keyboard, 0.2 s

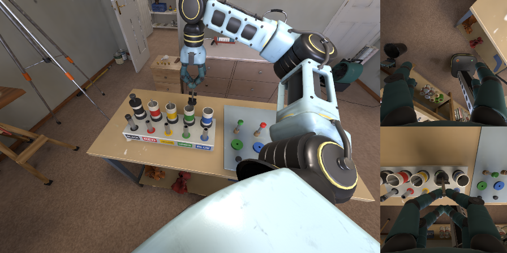R 11 284 441, 0 100 -1, 99 0 -16, 2, tips 18 -8 130, 19 10 130, -19 6 130, -19 -4 131. L -519 267 32, 0 100 0, 81 0 58, 112, tips 19 66 131, 19 -66 131, -19 -66 131, -19 66 131. Base. Head -35 52. Camera 590, 0 79 62, 100 0 0

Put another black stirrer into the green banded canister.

R> a7 f10 s4 x2
